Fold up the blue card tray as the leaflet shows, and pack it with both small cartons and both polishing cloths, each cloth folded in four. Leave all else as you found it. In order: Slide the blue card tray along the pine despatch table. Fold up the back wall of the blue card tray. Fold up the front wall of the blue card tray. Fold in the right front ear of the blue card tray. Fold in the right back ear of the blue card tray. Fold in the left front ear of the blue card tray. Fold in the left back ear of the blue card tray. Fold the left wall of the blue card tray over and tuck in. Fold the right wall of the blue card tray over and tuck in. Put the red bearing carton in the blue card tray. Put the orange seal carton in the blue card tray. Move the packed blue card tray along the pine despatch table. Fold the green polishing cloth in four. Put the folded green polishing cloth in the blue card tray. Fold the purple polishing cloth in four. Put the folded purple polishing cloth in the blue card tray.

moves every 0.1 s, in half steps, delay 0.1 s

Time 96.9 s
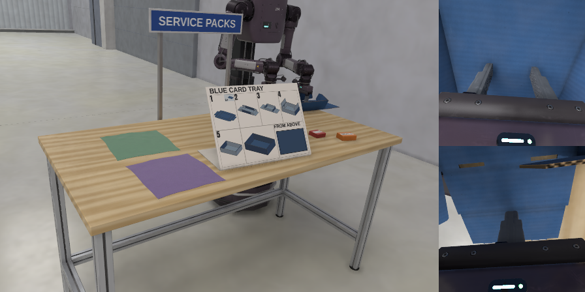C522 R578629737500600500548500412000e511577784 L635634768500600500451500587060e616578856

hold
R496500502
R477500515
R455500529e457492523
R445500537e451488531
R446500538e452484540
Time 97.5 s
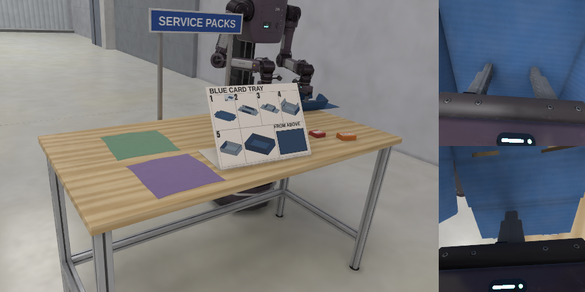C522 R571629742500600500548500412000e505576787 L635634768500600500451500587060e616578856

R447502536e458482546
R448502539e461480548
R452500550e461476551
R457500560e463472559
R461502565e467464574
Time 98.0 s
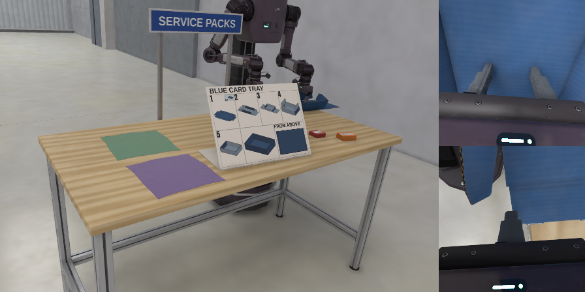C522 R557629754500600500548500412000e494570801 L635634768501600500451500587060e617578856

R464502565
R484502560
R509504556
R519506553
R522506548e472498456
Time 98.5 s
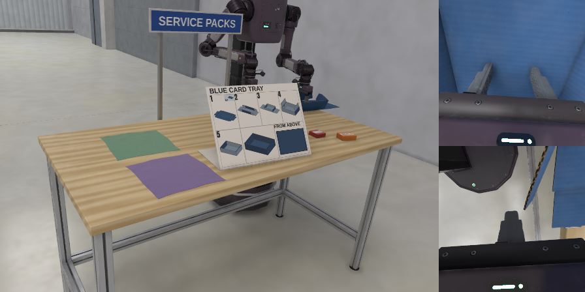C522 R553629772500600500548500412000e486562814 L635634768500600500452500587060e617578856

R537504534e480514422
R552502517e500530397
R556502508e517530407
R553502505e529524435
R534500504e524516470
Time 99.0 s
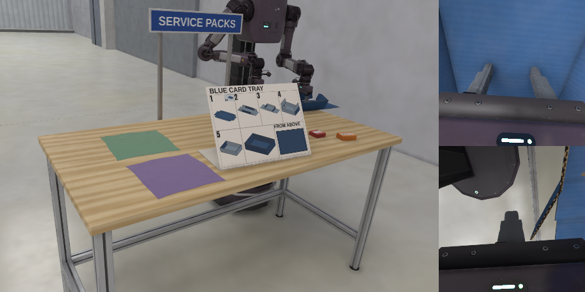C522 R565631779500600499548499412000e485567788 L635634768501600500452500587060e617578856

Re510506497
hold
hold
hold
hold
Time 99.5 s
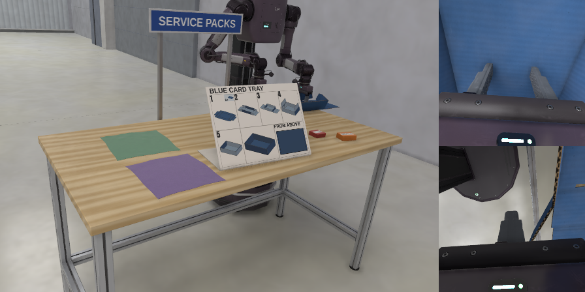C522 R567631779500600500548500412000e487568788 L635634768500600500452500587060e617578856

hold
R503498500
hold
R502500497
hold
hold
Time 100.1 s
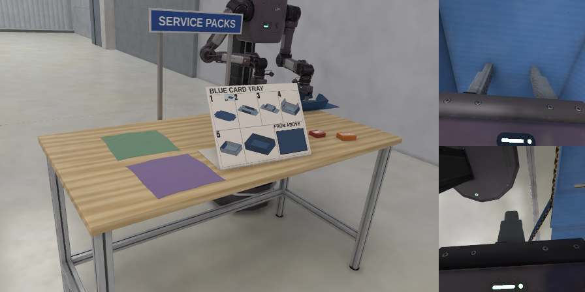C522 R567630779500600500548500412000e487568787 L635634768500600500452500587060e617578856

R494500484
R488500465
R491500457
R498500452
R506502450
